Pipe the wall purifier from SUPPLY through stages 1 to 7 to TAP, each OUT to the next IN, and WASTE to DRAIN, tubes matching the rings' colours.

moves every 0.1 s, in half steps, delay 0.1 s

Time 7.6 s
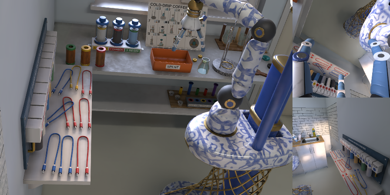C536 R577713648500600500522500402142t500418647i571541647m429541647e640660598

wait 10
B502498499
B508491497
B517483495
B525474493
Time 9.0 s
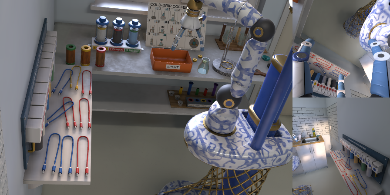C536 R575713650500600500521500402142t500418647i571541647m429541647e639660599

B532467491
B538461489
B542456487
B544453486
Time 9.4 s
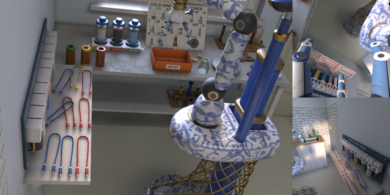C536 R559713664500600500518500402142t500418647i571541647m429541647e623660609

B545452486
B545452486
B543455487
B540459488
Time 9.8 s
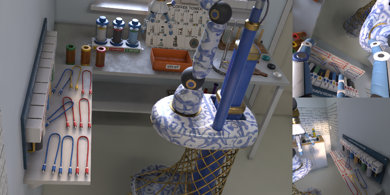C536 R539713684500600500514500401142t500418647i571541647m429541647e601660626

B535464490
B528471492
B520479494
B512487496
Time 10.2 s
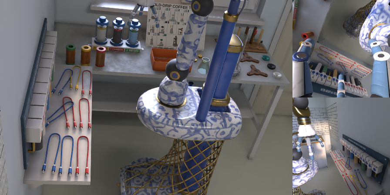C536 R525713698500600500512500401142t500418647i571541647m429541647e584660640

hold
hold
hold
hold
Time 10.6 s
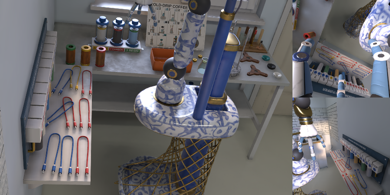C536 R523713700500600500511500401142t500418647i571541647m429541647e580660643

hold
hold
hold
R500492500e500494500
R500478500e500480500
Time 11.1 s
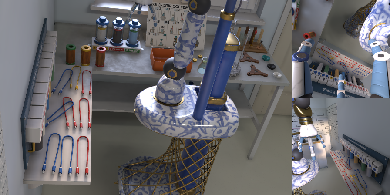C536 R523713700500600500511500401142t500418647i571541647m429541647e581660643

R500466500e500466500
R500466500e500462500
R500474500e500470500
hold
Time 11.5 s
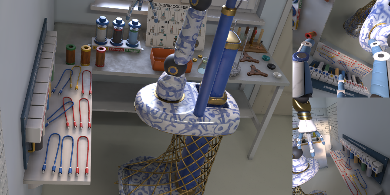C536 R523707700500600500511500401142t500418647i571541647m429541647e581654643

hold
hold
hold
R490506500495502497500t500501500i499500500m501500500
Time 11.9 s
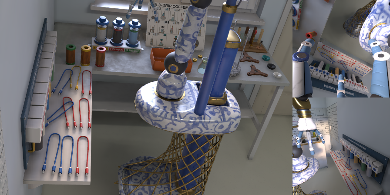C536 R523706700500600500511500401142t500418647i571541647m429541647e581652643

R477516499490504494500t500507500i494497500m506497500
R463530498484508491500t500512500i490494500m510494500
R454538496479512488500t500511500i491494500m509494500
R450542497476512485500t500509499i491495499m509495499
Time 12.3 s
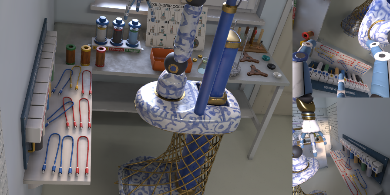C536 R519709699504600493508493401134t500425647i565538647m435538647e573652645

R448542498476512485500t500506500i491495500m509495500
R448542496476512487500t500505500i490495500m509495500
R450542495476512487500t500505500i490494500m510494500
R448542498476512487500t500507500i490494500m510494500
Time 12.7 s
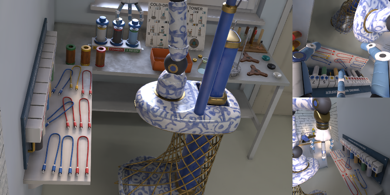C536 R508718698513596475497475403110t500435647i553531647m446531647e553654652

R448542498478514487500t500508500i490494500m510494500
R450544495481514488500t500508500i490494500m510494500
R450544495483514490500t500508500i490494500m510494500
R450542495486516491500t500508500i490494500m510494500
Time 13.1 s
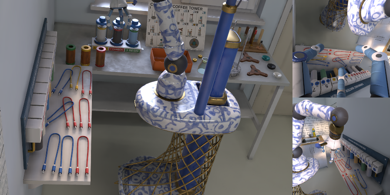C536 R498727697520589458484461409086t500444647i542524647m458524647e536661660

R450542495490518492500t500508500i489494500m511494500
R452542495497520495500t500510500i489494500m511494500
R451542493501522496500t500512500i489494500m511494500
R451540493505524497500t500512500i489493500m511494500
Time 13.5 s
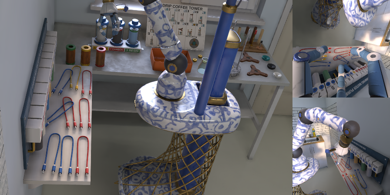C536 R487736695519584449470456415060t500454647i529517647m470517647e525668665

R451540493509524496500t500512500i490494500m510494500
R451540493514526497500t500513500i495497500m505497500
R451540493514526499500t500513500i496498500m504498500
R451540493516526498500t500507500i498499499m502499499
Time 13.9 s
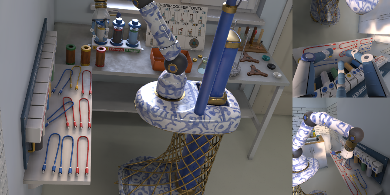C536 R476745694514586451454462420033t500470647i518510647m482511647e520672665

R452542495516526498500t500508497i487493494m513492494
R451540493516526498500t500502500i499500500m501499500
R451540493516526498500t500505498i495497498m505497498e474514477
R451540493516526498500t500512495i489493493m511494493
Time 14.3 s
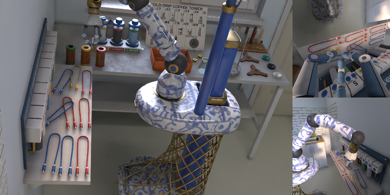C536 R465755693507591459439472426014t500480645i511507644m489506644e516674662

R451540491516526498500t500500501i502501501m498501501
R451540493516526498500t500497502i507504503m493504503
R451542493516526498500
R451542493516526498500t500498501
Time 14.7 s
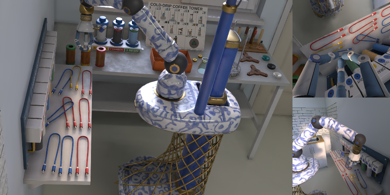C536 R455764691502595469425481437013t500483645i511506645m489506645e510678658

R453542492516526498500
R457544493514524499500
R461546493514524499500
R468550495514522497500
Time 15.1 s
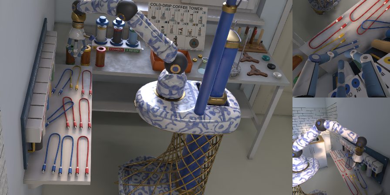C536 R445773690499598480414489450021t500481646i516509646m484509646e504684653

R476554495514522497500e474532475
R485556497512520499500e478530474
R489558498512518499500
R495562497512518499500
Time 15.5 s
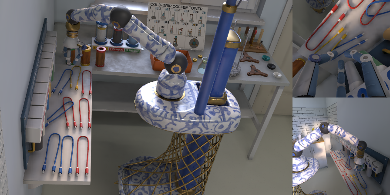C536 R439785689499599489407495464022t500481646i516509646m484509646e498691649

R498564499510518498500
R500554498508516498500
R500544500508512500500
R500532500506508501500
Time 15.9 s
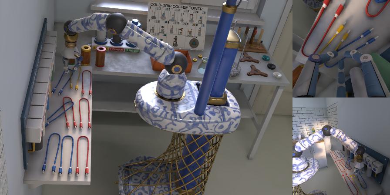C536 R438798689500600497403499476022t500481646i516509646m484509646e494697645

R500522498504506499500
R500510500
R500504500
hold
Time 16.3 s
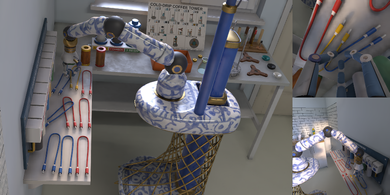C536 R438803689500600500402500481022t500481646i516509646m484509646e493700644

hold
hold
R503508497504502501500
R507520496509504502500
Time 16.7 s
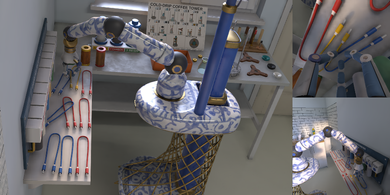C536 R438803689500600500402500481022t500481646i516509646m484509646e493700644

R509526494511506502500
R509528494511506502500
R507528494509504502500
R505526497506504501500e494514483
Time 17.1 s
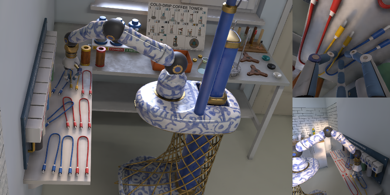C536 R440809688499600508401500485022t500481646i516509646m484509646e493701640

R502522500e493516489
R500516502t500502500i498499500m502499500e495512497
R500512502t500503499i497498499m503498499
R500510500t500509497i489494495m511494495
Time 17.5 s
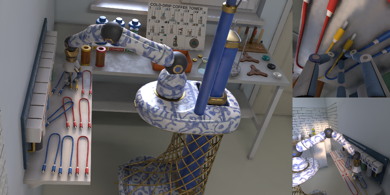C536 R440813688499600510401500487020t500482646i515509646m485509646e491704638

Rt500501499i498499499m502499499
Rt500506498i492495496m510494496
Rt500512494i485491491m517490491
Rt500516492i481489487m521488487
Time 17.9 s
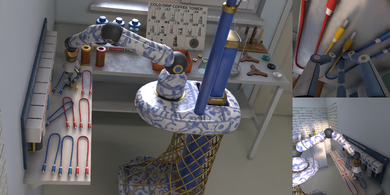C536 R440814689498599510401500487010t500487645i510506644m488507644e491705638

hold
Rt500514492m518489488
hold
hold
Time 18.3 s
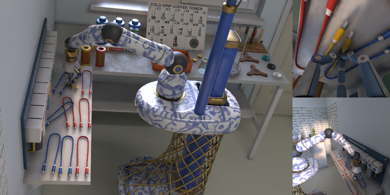C536 R440814689499599510401500487004t500488644i508505643m493505643e491705638

hold
R501488498
R501470496
R501444494
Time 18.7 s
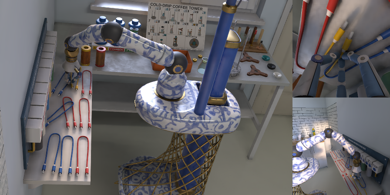C536 R440813688499599510401500487004t500488644i508505643m493505643e491704638

R503426493499500502500t500515492
R503416493495500503500
R503416493493500506500i483490488e528450498
R503418493491500506500
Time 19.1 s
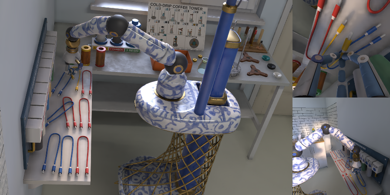C536 R441797687497600508401498487003t500488644i508505643m495506642e496695636

R504418493488500509500
R504418501483502514500i483490488
R505420505477502518500
R507424511470502523500
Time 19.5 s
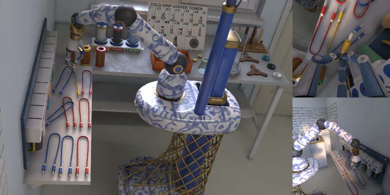C536 R441779686488599497402487488002t500488644i508505643m496506642e504683639

R506424515466502529500
R509426521462504531500e545464559
R509426522459504534500e539474561
R507426523459504536500
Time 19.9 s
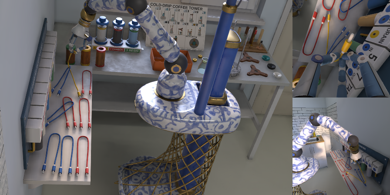C536 R442763688467591474406465496002t500488644i508505643m496506642e514673650

R508426525461506534500
R507426523469510524500
R505426521478514513500
R504426518491522498500
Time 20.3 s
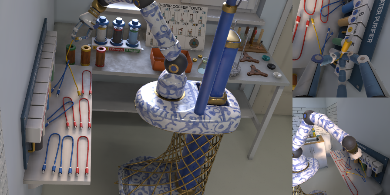C536 R443746693448573456416448513002t500488644i508505643m496506642e521669661

R506424517500528484500
R504422516510532473500
R502422516515536466500
R502422516518538463500
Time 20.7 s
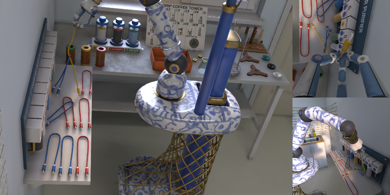C536 R444730697450581469414458530002t500488644i508505643m497506642e527664657

R502424516518538463500
R501434514517534467500e472514478
R501448512513528475500e466520487
R500464508508518482500e473518498
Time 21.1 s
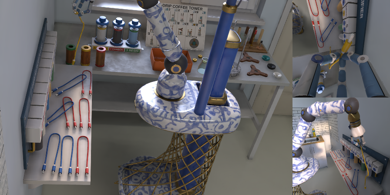C536 R445715701467594491416475548002t500488645i508505643m497506642e525665651

R501476506505512487500
R500486502504506493500
R500494500503504497500
hold
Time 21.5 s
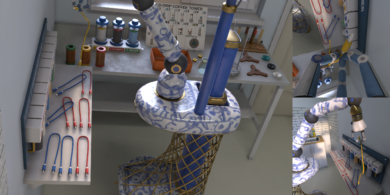C536 R445711702474596497418480554002t500488645i508505643m497506642e521668651

hold
hold
hold
hold
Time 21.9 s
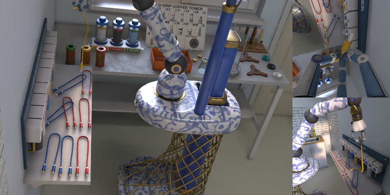C536 R445711702474597497419480554002t500488645i508505643m497506642e521668650

hold
hold
hold
hold
